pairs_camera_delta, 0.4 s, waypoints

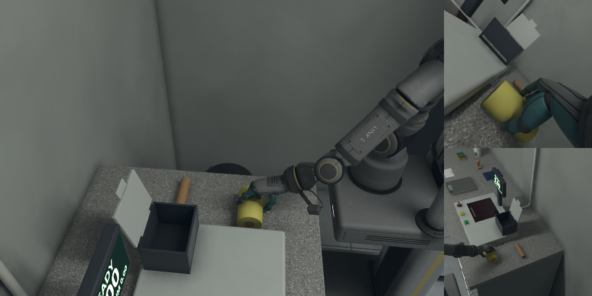R 76 143 959, -34 66 67, -93 -32 -16, 36, tips 12 8 105, 13 75 107, 5 38 54. Camera 802, -1 -73 -68

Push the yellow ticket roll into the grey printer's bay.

position x=-14 y=-75 z=-83 rotation rx=-0.4 ry=+1.7 rz=-1.6 grip=-14 thumb thumb_x=+2 thumb_y=+31 thumb_z=-7 index index_x=+2 index_y=-31 index_z=-4 middle middle_x=+0 middle_y=+0 middle_z=+0
